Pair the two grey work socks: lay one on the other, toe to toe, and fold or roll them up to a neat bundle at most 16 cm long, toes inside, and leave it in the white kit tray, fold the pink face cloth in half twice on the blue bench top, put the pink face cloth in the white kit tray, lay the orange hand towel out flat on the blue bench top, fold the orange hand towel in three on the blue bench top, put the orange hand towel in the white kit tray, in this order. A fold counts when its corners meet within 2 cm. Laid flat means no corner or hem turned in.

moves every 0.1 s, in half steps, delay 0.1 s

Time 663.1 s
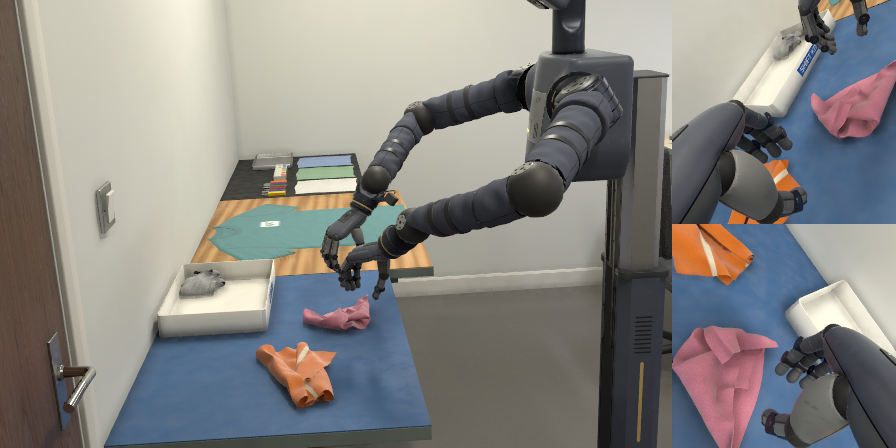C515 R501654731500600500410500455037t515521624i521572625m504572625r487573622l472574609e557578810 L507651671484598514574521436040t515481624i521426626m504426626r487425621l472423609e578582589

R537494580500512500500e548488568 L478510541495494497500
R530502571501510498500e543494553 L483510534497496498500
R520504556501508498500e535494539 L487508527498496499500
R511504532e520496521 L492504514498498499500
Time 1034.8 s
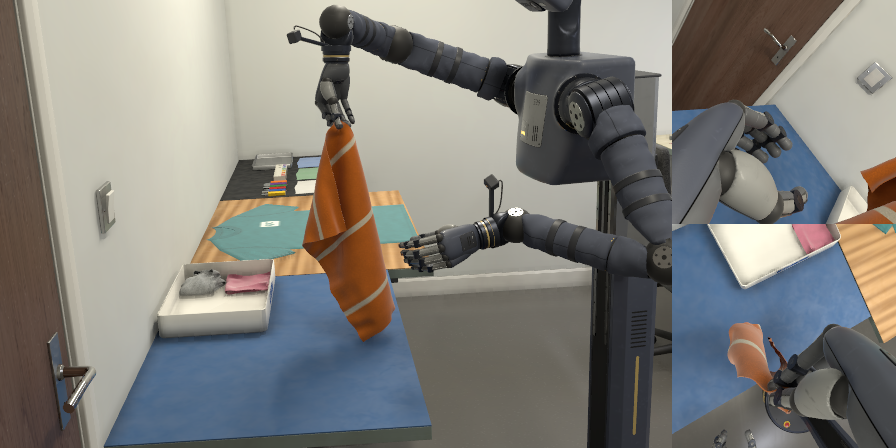C515 R497564690522576439462564567000t514540626i522551626m503550627r488547622l473549609e535528772 L532622654412520544545500589040t515481624i521426625m504425626r488425622l473423609e648623608

R501506505472516493500
R502506504471516490500
R502508504471516490500
R502506504472516493500
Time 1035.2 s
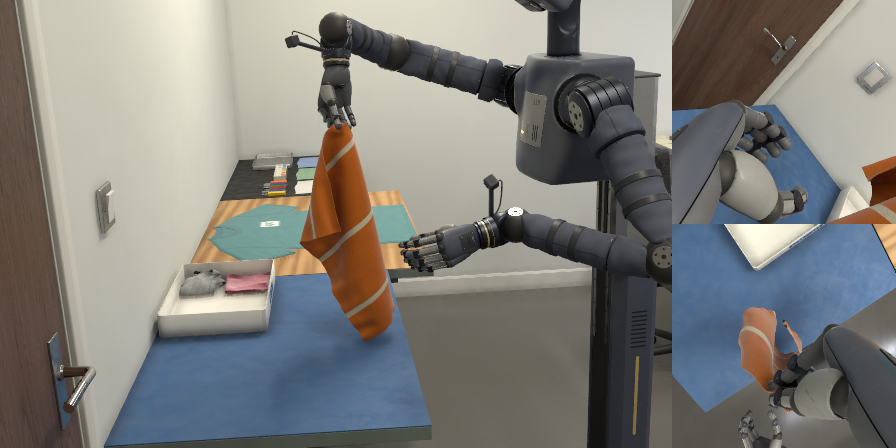C515 R497564691518562424472577557000t514540626i522551626m504550627r488547622l473549609e534533780 L532622654412520544545500589040t515481624i521426625m504425626r488425622l473423609e648623608

R502506504472516493500e505526547
R502506504473514491500
R501506503478512494500t502515495
R501504503484508495500t501514496
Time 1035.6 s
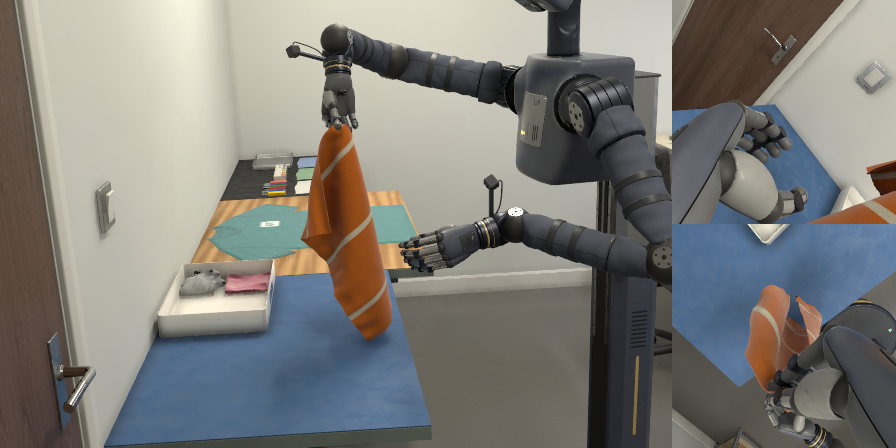C515 R497565691511542410484590540000t514540626i522551626m504550627r488547622l473549609e535541792 L532622654412520544545500589040t515481624i521426625m504425626r488425622l473423609e648623608

R500502500490504497500
hold
hold
hold
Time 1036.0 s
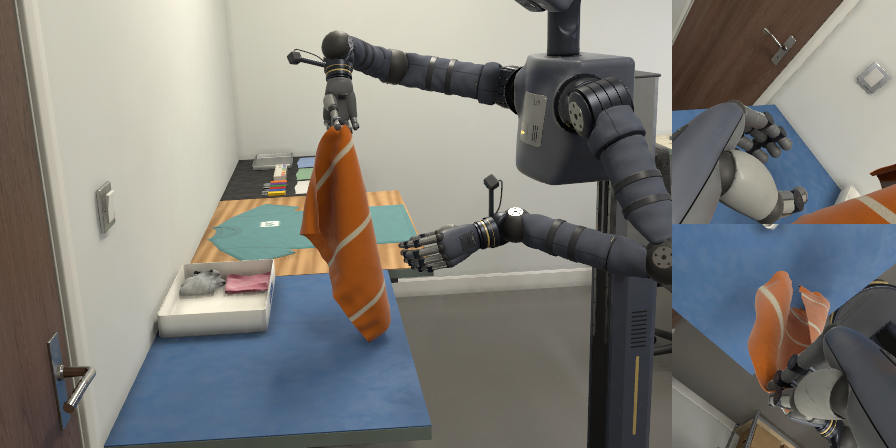C515 R497565691509536407487593535000t514540626i522551626m504550627r488547622l473549609e535542794 L532622654412520544545500589040t515481624i521426625m504425626r488425622l473423609e648623608

hold
hold
hold
hold
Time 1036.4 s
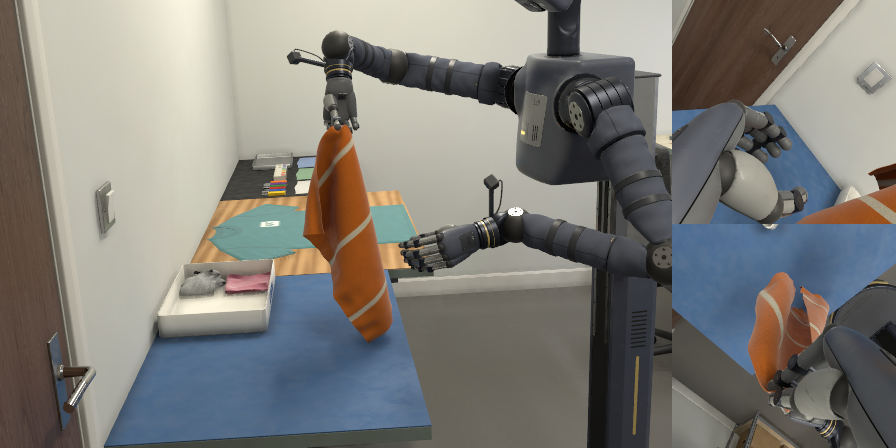C515 R497565691509536407487593535000t514540626i522551626m504550627r488547622l473549609e535542794 L532622654412520544545500589040t515481624i521426625m504425626r488425622l473423609e648623608

hold
hold
hold
hold
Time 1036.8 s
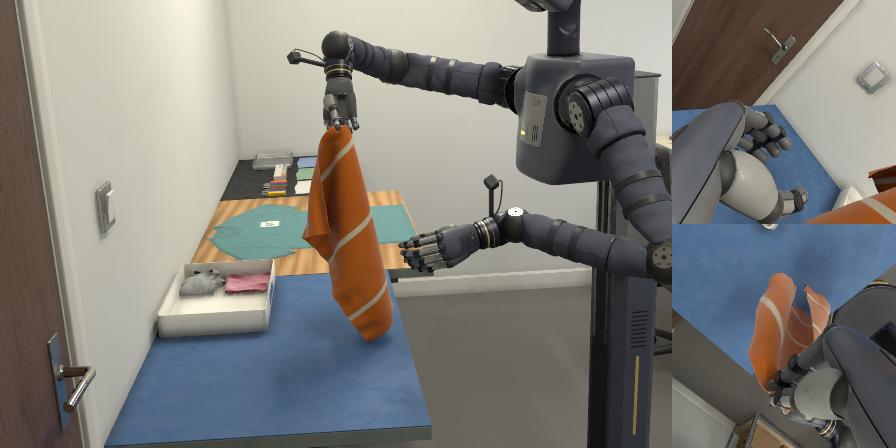C515 R497565691509536407487593535000t514540626i522551626m504550627r488547622l473549609e535542794 L532622654412520544545500589040t515481624i521426625m504425626r488425622l473423609e648623608

hold
hold
hold
hold
